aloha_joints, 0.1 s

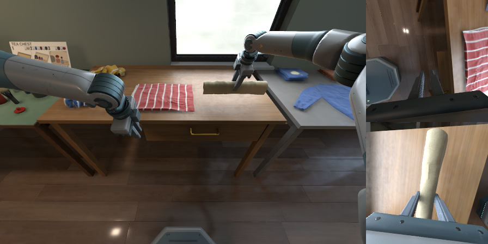R joints 106 29 -117 62 -78 64 -59, 844 -295 916, 31 0 -95, -95 0 -31, 47. L joints 113 43 -114 135 79 -73 2, 509 191 889, 28 0 -96, 96 0 28, 20. Torso joints 602. Base. Head 0 45. Camera 138 1 1329, 70 0 -71, 0 -100 0
[1.967, 0.756, -1.984, 2.353, 1.381, -1.277, 0.035, 0.15, 1.852, 0.509, -2.046, 1.082, -1.360, 1.121, -1.037, 0.37, 0.602, 0.000, 0.000, 0.000, 0.001, 0.787]

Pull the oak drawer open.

[1.969, 0.756, -1.984, 2.357, 1.380, -1.278, 0.039, 0.15, 1.857, 0.513, -2.047, 1.092, -1.363, 1.120, -1.031, 0.29, 0.602, -0.003, -0.002, 0.000, 0.001, 0.784]
